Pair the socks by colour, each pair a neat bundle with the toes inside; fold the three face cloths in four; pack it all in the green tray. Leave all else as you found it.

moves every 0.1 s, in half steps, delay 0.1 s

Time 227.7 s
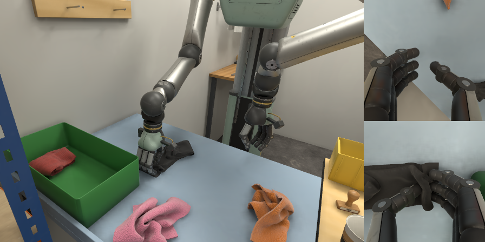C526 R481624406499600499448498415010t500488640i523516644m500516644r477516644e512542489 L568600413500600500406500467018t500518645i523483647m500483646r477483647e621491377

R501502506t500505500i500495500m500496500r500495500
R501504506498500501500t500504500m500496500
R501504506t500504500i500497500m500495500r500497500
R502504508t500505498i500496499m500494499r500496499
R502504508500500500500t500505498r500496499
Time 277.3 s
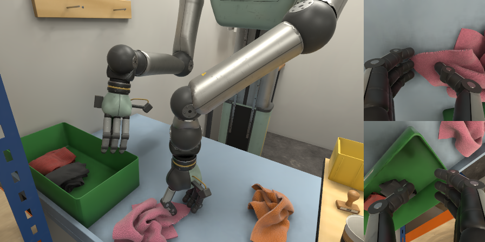C526 R456587381488596473538479410034t500474645i523525646m500525647r477525647e503548475 L507622361501600500415501448033t500526645i523475647m500475646r477475647e565504369

Lt500501500r500501499
L506502499501500497500t500494499i500503499m500503500r500504499
L504504500t500488497i500507498m500506499r500507498
Lt500484495i500509498m500508498r500509498
L506504503t500485495i500508498m500507498r500508498
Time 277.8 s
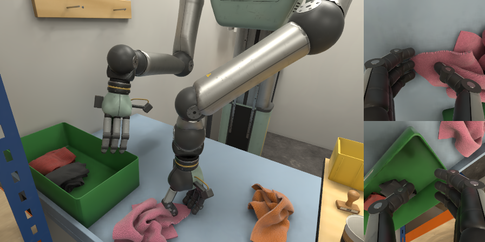C526 R456587381488596473538479410034t500474645i523525646m500525647r477525647e503548475 L508622360499600499415499448029t500524644i523477646m500477646r477478646e566504368

Lt500488497i500506499m500506499r500506499
Lt500492498i500505499m500505499r500505499
L505502504i500504500m500505500r500504500
Lt500495499i500504500m500505499r500504500
L504502502i500504500m500505500r500504500
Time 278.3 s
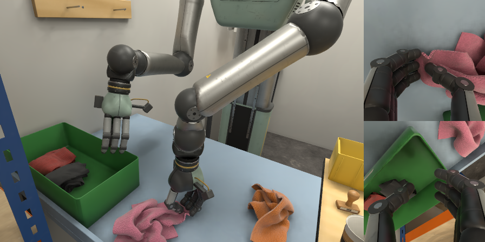C526 R456587381488596473538479410034t500474645i523525646m500525647r477525647e503548475 L508623360500600499415500448006t500509640i523486644m500485645r477488644e566505368

Lt500498501i500503500
Lt500500501i500501500m500503500r500501500
L503504501t500502502i500500501m500502500r500499501
Lt500504502i500499501m500501500
Lt500503502i500500501m500502500
L504504502
Lt500498500i500503499m500504499r500502499
Lt500493498i500505498m500507499r500505499
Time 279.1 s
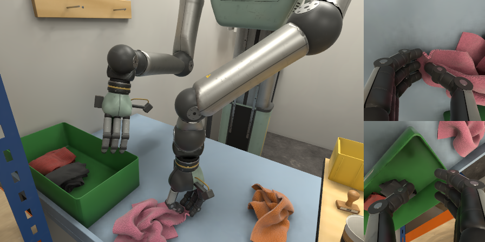C526 R456587381488596473538479410034t500474645i523525646m500525647r477525647e503548475 L508623361500600499415500448005t500509641i523488646m500486645r477489645e566505368

L504502502i500505498m500507498r500505498
Lt500493497i500505498
Lt500493498i500505499m500507498r500504499
L504504502
hold
Lt500493497i500504499m500508498r500504499
Lt500492497
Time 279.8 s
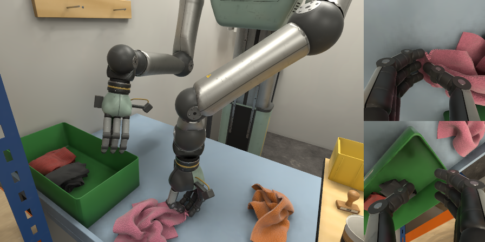C526 R456587381488596473538479410034t500474645i523525646m500525647r477525647e503548475 L509623361500600499415500448001t500507642i523492645m500488646r477494645e567505368

L504502502
Li500505498m500508497
L504504502r500504498
Lm500509497
Lt500492496
Lr500504499
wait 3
L506496503
L509488504502502499500t500491496
L511476503502504499500
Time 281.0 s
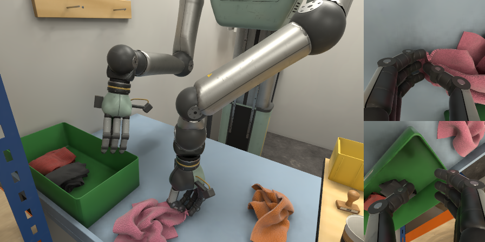C526 R456587381488596473538479410034t500474645i523525646m500525647r477525647e503548475 L509622361500600500415500448000t500506641i523494644m500488646r477495645e567504367

L514468504500506500500i500503499
L517466506500506500500m500510496r500502499
L520468507500506500500
L522470506500508500500
L526474505500508500500r500501500
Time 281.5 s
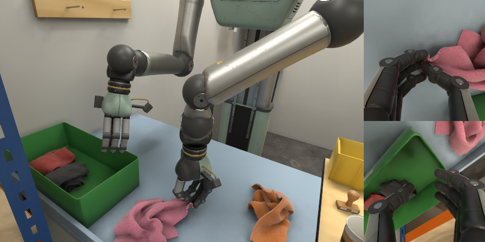C526 R456587381488596473538479410034t500474645i523525646m500525647r477525647e503548475 L513614362500600500412500453000t500503641i523497643m500487647r477498643e573500362

L528476504500508500500i500501500
L530476503500508500500t500494497
L534478506502508499500
L535480505502508499500i500501500m500511496
L537482504500510500500
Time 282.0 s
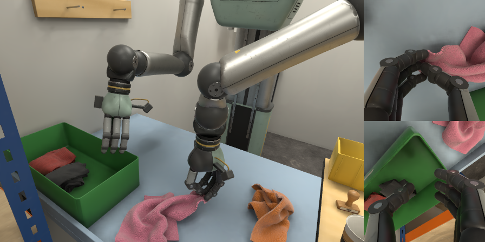C526 R456587381488596473538479410034t500474645i523525646m500525647r477525647e503548475 L521608363501600500409501460000t500502640i523497643m500490646r477499643e581495356

L540484504500510500500t500495498i500501500r500501500
L538486505500508500500t500508505i500495503m500500501r500495503
L525492504t500505505i500498503m500504500r500497503
Lt500504505m500505500
Lt500501502m500506499
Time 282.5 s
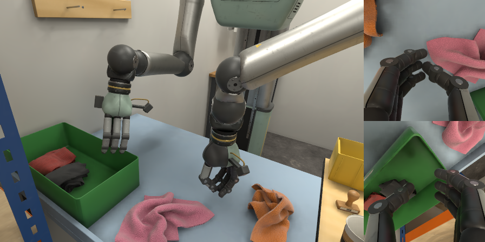C526 R456587381488596473538479410034t500474645i523525646m500525647r477525647e503548475 L529605364500600500406500466000t500505643i523495646m500489647r477497645e589492352

Lm500502499
L498498501500502500500t500504499i500496500m500498499r500496500
L497500499500506500500t500515501i500485501m500488500r500485501
L495502499500508500500t500523501i500477501m500483500r500477501
L492504498500510500500t500524500i500481500m500482500r500481500
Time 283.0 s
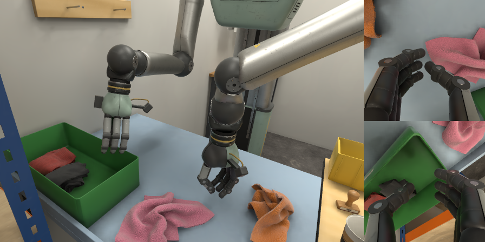C526 R456587381488596473538479410034t500474645i523525646m500525647r477525647e503548475 L529606363501600500405501468009t500513645i523489647m500486647r477489647e589492352

L490506494499514498500i500483499m500485499r500483499
L489508493499516498500t500510499
L490508494500514500500r500493500
L491508496500514500500i500497500
L492510495499516498500
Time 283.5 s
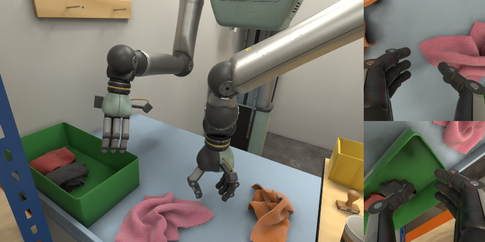C526 R456587381488596473538479410034t500474645i523525646m500525647r477525647e503548475 L526608361501600500402501480046t500533645i523469646m500469646r477469646e585492353

L492510498499516498500
L492510498500514500500
L494510497502514499500
L495510499501516497500
L495510499499516498500
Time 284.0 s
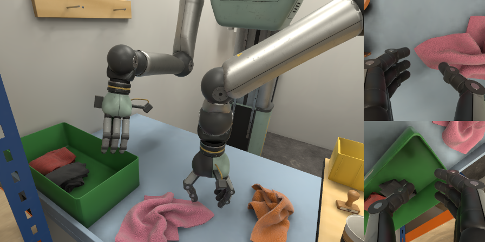C526 R456587381488596473538479410034t500474645i523525646m500525647r477525647e503548475 L523611360503600500400503495047t500533645i523468646m500468646r477468647e580493355

L496512500500514500500
L496512500500512500500
L498512501500510500500
L500512500
L498514501
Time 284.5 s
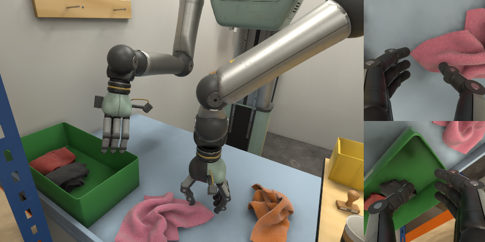C526 R456587381488596473538479410034t500474645i523525646m500525647r477525647e503548475 L522615360504600500400503507047t500533645i523468646m500468646r477468647e577494357

L498514501
L498516501
L498516501
L499516503
L501514502
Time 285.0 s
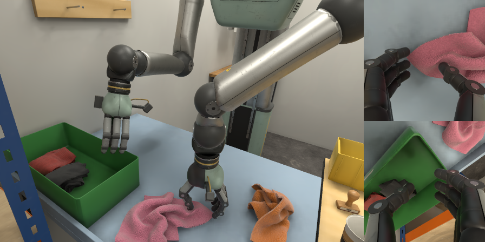C526 R456587381488596473538479410034t500474645i523525646m500525647r477525647e503548475 L521619359503600500400503506047t500533645i523468646m500468646r477468647e575497359

L501512502
L501508502
L503506501
hold
hold
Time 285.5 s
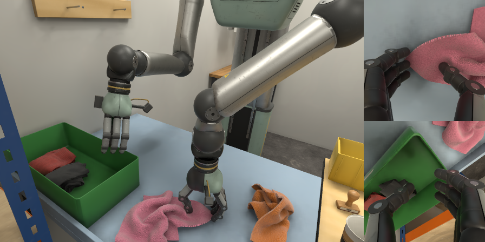C526 R456587381488596473538479410034t500474645i523525646m500525647r477525647e503548475 L521622359503600500400503506048t500534645i523468646m500468646r477468647e574500361

hold
hold
L501502502
hold
L503502501
Lt500500501
L503502501
L503504501
hold
hold
Lt500501500
hold
hold
L503502501t500502501
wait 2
Lt500499500i500502500m500502500r500502500
L503504501t500495499
Lt500489497i500505499m500505499r500506499
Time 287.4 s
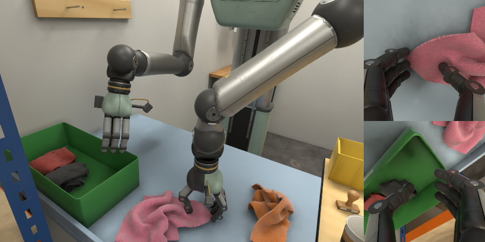C526 R456587381488596473538479410034t500474645i523525646m500525647r477525647e503548475 L521622359503600500400502507047t500533645i523469646m500469646r477469647e574500361

L505502501t500485497i500507499m500507499r500507499
Lt500484497i500508499m500508499r500508499
L505504501t500488497i500507499m500507499r500507499
Lt500494499m500505500
Lt500499501i500503500r500503500
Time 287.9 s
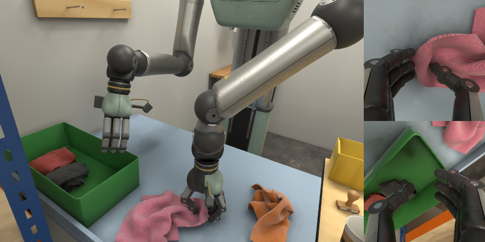C526 R456587381488596473538479410034t500474645i523525646m500525647r477525647e503548475 L521623359503600500400503506025t500519642i523477645m500476645r477477646e574500361

Lt500502502i500501501m500501501
L501502502t500503502r500500501
L501504502t500504502
hold
Lt500504502
Lt500506502i500499500m500499501r500499500
L504504502t500508502i500497500m500497501r500497500
L504502502t500510503i500496501m500496501r500496501
Lt500510503
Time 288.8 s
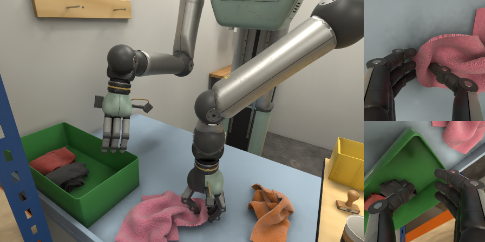C526 R456587381488596473538479410034t500474645i523525646m500525647r477525647e503548475 L522623359503600500400503506022t500518642i523478646m500479646r477478646e574500361

Lt500511503m500495501r500498500
Lt500511503i500499500m500495501r500499500
Lt500512503
Lt500506502i500501500m500498501
Lt500500501i500503500m500502500r500502500
L499504503t500495499i500505499m500504499r500504499
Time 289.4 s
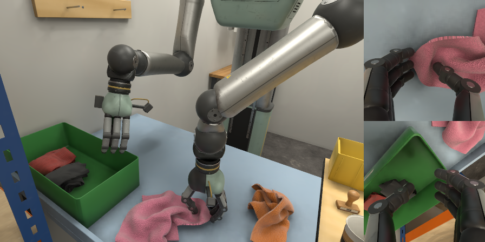C526 R456587381488596473538479410034t500474645i523525646m500525647r477525647e503548475 L522623359503600500400503506031t500523644i523475647m500474646r477475647e575500361

L499502503t500492499i500506499m500506499r500505499
L501502502499500498500t500490497i500506498m500507498r500507498
L504502502t500488496i500506498m500507498r500507498
L505504501t500489496i500506498m500507498r500507498
L505502501t500492498i500505499r500505499
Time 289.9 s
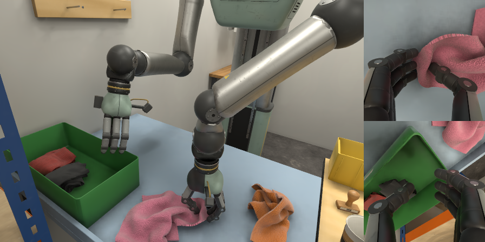C526 R456587381488596473538479410034t500474645i523525646m500525647r477525647e503548475 L522623359503600500400503506016t500515642i523482645m500481645r477482645e574500361

L504500502i500504500m500504500
Lt500499501i500502501m500502501r500501501
L501502502t500502502i500500501
L501504502t500504503m500500502r500499502
Lt500505503i500499501
Lt500505503r500499501
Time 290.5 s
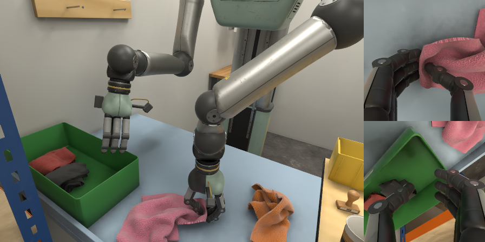C526 R456587381488596473538479410034t500474645i523525646m500525647r477525647e503548475 L522623359504600500400504506007t500509641i523487645m500485645r477486645e574500361

L501504502m500499501
Lt500506502i500499500
L501504502t500506503m500499501r500501500
Lt500504502m500498501
L501502502t500500501i500502499m500500501r500502499
Lt500497500i500504499m500502500r500504499
Lt500494498i500506498m500504499r500505498
L504504502t500491496i500507498m500506498r500506498
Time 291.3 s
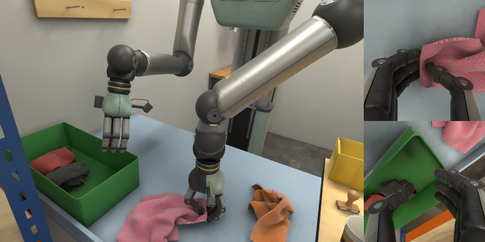C526 R456587381488596473538479410034t500474645i523525646m500525647r477525647e503548475 L522623359504600500400504506007t500510642i523486645m500486646r477486646e574500361

Lt500491496r500505498
L504502502
L504502502r500504499
L505502501
hold
L504504502i500504499m500506499
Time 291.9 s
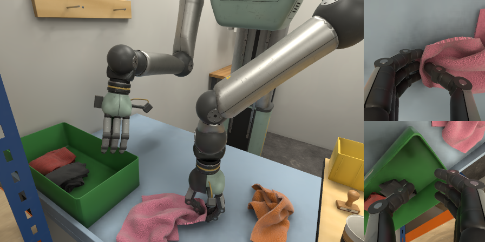C526 R456587381488596473538479410034t500474645i523525646m500525647r477525647e503548475 L523623359504600500400504506005t500508642i523490645m500486645r477489645e575500361

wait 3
Lr500504499
hold
hold
L504502502
Lt500491496
L504504502m500506498
hold
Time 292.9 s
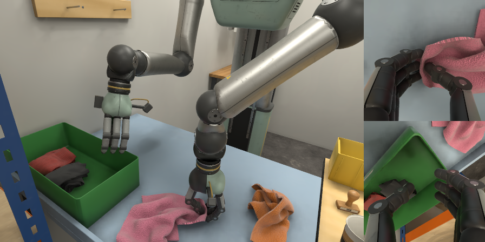C526 R456587381488596473538479410034t500474645i523525646m500525647r477525647e503548475 L523623359504600499400504506005t500509642i523490645m500486645r477490645e575500361

hold
L506498503
L508492505501498502500
L508484505
L510476506500496504500i500504499m500507498
L513474506500496504500
L512476509500496504500
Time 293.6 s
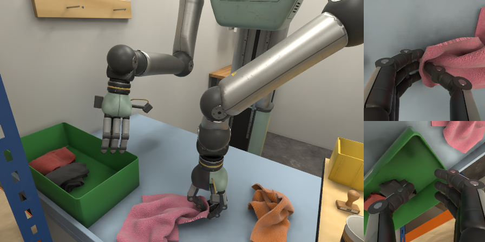C526 R456587381488596473538479410034t500474645i523525646m500525647r477525647e503548475 L524621360503600500400503505005t500509642i523491645m500486646r477490645e578498358

L513478511r500504498
L515480510501496502500
L516480511
L519482512500496500500t500490496
L522484513500496500500r500503499
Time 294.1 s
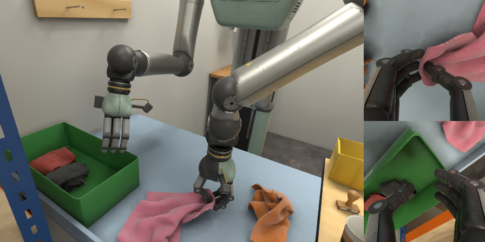C526 R456587381488596473538479410034t500474645i523525646m500525647r477525647e503548475 L528615362500600500400500501005t500509642i523491645m500485646r477491645e585495354

L523484515500496500500
L523486515500496500500i500504499
L524488516m500509498r500504499
L524488516500496500500
L523490515m500509497
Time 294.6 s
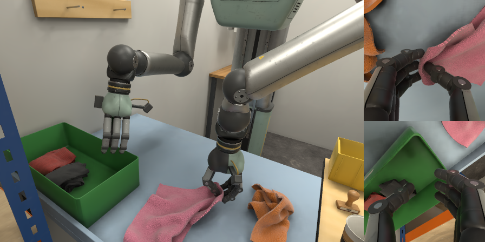C526 R456587381488596473538479410034t500474645i523525646m500525647r477525647e503548475 L534611366500600500400500498005t500508642i523491645m500485646r477491645e591493352

L519494512t500490495i500504498
L514496508500498500500r500504498
L509498507
Lm500509497
hold
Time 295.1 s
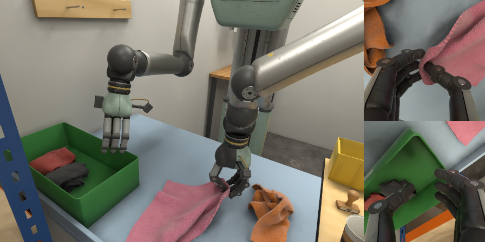C526 R456587381488596473538479410034t500474645i523525646m500525647r477525647e503548475 L538610368499600500400499496005t500508642i523492645m500485647r477491645e595492350

Lr500504499
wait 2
R515498502t500497500i500503500m500503500r500503500
R532498502502498499500t500493500i500506500m500506500r500506500
R548500502504496500500i500507500m500507500r500507500
R557502501504496500500i500505500
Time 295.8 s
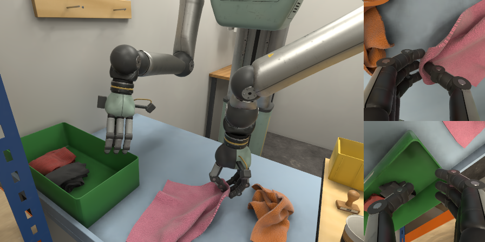C526 R459587381489596474538480410038t500472645i523527646m500527647r477527647e504548476 L538610368500600500400500496005t500508642i523492645m500485647r477491645e595492350

R564504502506496499500
R564506502506496499500
R561508501506496499500
R558508503505496497500
R551510504505496497500
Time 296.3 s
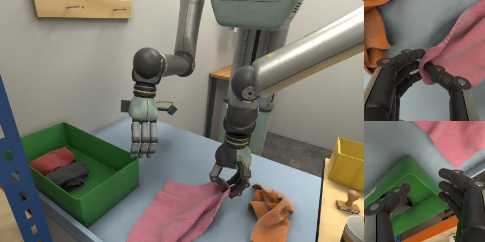C526 R476589380490597479541484410048t500467645i523532646m500532647r477532647e505549478 L538610368500600500400500496005t500508642i523492645m500485647r477491645e595492350

R547512505505496497500
R544516504509496495500
R544522504510496494500
R541530503510498494500
R538536505509498495500
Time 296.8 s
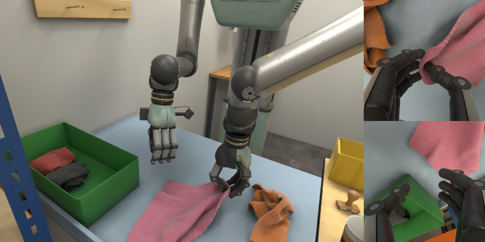C526 R487592381494599484544488411048t500467645i523532646m500532647r477532647e508549477 L538610368500600500400500496005t500508642i523492645m500485647r477491645e595492350

R536540506508498493500
R531540505509498492500
R524538505509496492500
R516534504509498495500
R512532505
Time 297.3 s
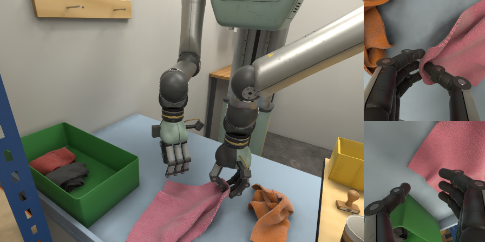C526 R498604382501600494546494411048t500467645i523532646m500532647r477532647e511548475 L538610368500600500400500496005t500508642i523492645m500485647r477491645e595492350

R508532505
R505528504
R502524503
R501518502
R499514503
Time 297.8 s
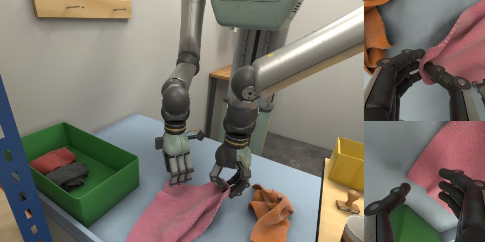C526 R500612383502600496546496411048t500467645i523532646m500532647r477532647e510548474 L538610368500600500400500496005t500508642i523492645m500485647r477491645e595492350

R501506502
hold
hold
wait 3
R500498504
hold
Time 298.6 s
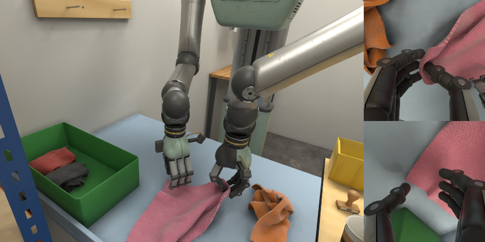C526 R500614383502600496546496411048t500467645i523532646m500532647r477532647e509548474 L538610368500600500400500496005t500508642i523492645m500485647r477491645e595492350

hold
hold
R499504503500498500500
R499508503499496498500
R499510503499496498500
R499514503500496500500
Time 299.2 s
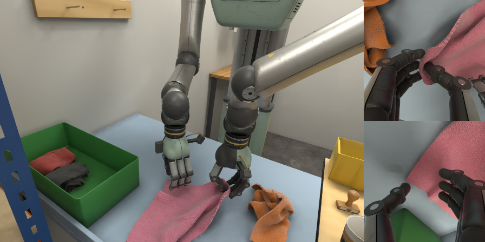C526 R500615383502600496547495412048t500467645i523532646m500532647r477532647e509548474 L538610368500600500400500496005t500508642i523492645m500485647r477491645e595492350

R499518503498496501500
R499518503498494501500
R499518503499494498500
R499516503499496498500
R499512503500498500500
